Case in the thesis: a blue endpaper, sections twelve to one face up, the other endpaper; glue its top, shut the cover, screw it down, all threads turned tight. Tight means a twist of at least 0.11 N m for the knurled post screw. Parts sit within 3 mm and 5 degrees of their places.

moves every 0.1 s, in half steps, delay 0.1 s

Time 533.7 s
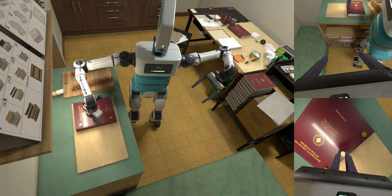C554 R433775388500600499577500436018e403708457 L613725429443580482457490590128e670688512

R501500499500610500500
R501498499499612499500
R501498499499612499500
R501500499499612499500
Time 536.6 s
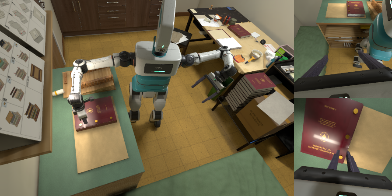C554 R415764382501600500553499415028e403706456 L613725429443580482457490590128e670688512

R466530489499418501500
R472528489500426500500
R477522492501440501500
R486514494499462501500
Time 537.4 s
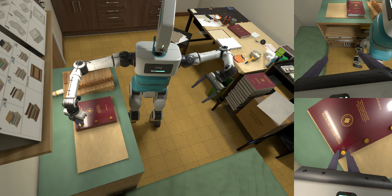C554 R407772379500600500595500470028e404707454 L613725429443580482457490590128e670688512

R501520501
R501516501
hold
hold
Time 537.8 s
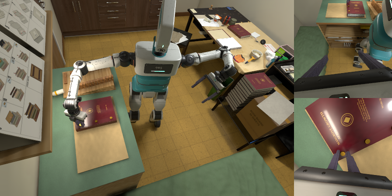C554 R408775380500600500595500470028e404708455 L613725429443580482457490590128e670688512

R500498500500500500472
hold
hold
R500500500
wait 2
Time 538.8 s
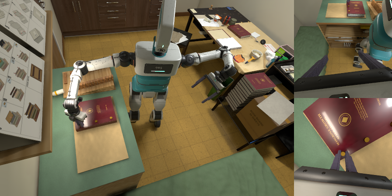C554 R407774380500600500590500456018e404708455 L613725429443580482457490590128e670688512

R500500500501612499500
R500500500501612499500e500494497
R500500500500612500500
R500500500500612500500
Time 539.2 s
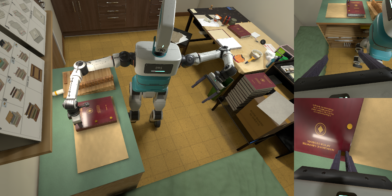C554 R408774379501600500530500405018e404708454 L613725429443580482457490590128e670688512

R500500500500612500500
R500500500500610500500
R500500500500610500500
R499500501501612499500
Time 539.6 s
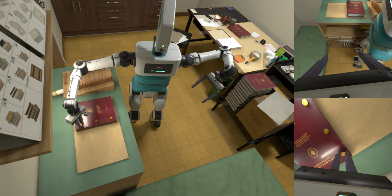C554 R408774379501600500450500413018e404708455 L613725429443580482457490590128e670688512

R500500503501604499500
R501500501500566500500
hold
hold
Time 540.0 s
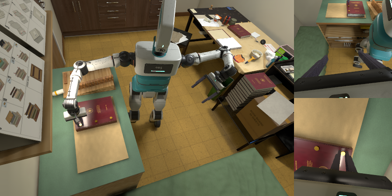C554 R407774379501600499406500465018e404708455 L613725429443580482457490590128e670688512

hold
R501500501500502500511
hold
hold
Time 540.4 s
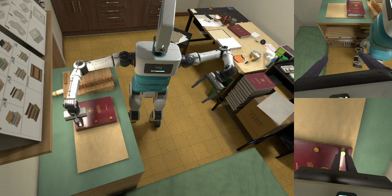C554 R407774379500600499406500467018e404708455 L613725429443580482457490590128e670688512

hold
hold
hold
R499494499500494500500
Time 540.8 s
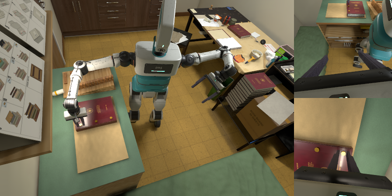C554 R408774380500600499406500467029e404708455 L613725429443580482457490590128e670688512

R499482499500488500500
R504466501500480500500
R511454503500470500500
R526448508500464500532
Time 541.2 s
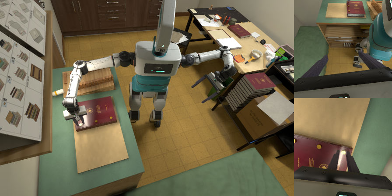C554 R408769380501600499410500456029e404707455 L613725429443580482457490590128e670688512

R545448517500458500500
R560446522501456501500
R562446522501456501500e500486497
R561450521501456499500
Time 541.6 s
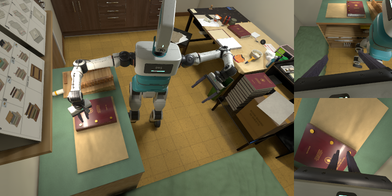C554 R419757383500600499429499430041e403706456 L613725429443580482457490590128e670688512

R552456518501456499500
R544466515501460499500
R534474511501468499500
R521484507501480499500
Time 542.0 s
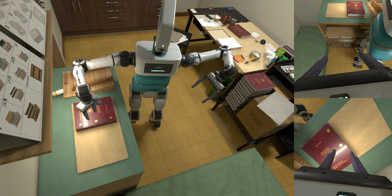C554 R429748387500600500454500411061e404704454 L613725429443580482457490590128e670687512

R509494503500490500500
R501500501500498500500
R500500500
hold
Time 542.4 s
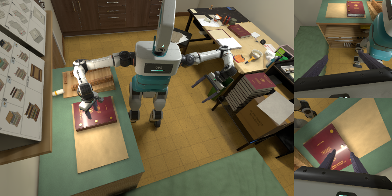C554 R431747388500600500460500408061e404703453 L613725429443580482457490590128e670687512

hold
hold
hold
hold
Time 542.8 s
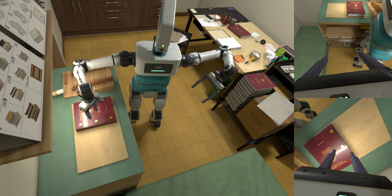C554 R431747387500600500460500409061e404703453 L613725429443580482457490590128e670687512

hold
hold
hold
hold
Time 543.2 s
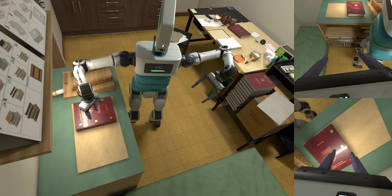C554 R431747387500600500460500409061e404703453 L613725429443580482457490590128e670687512

done
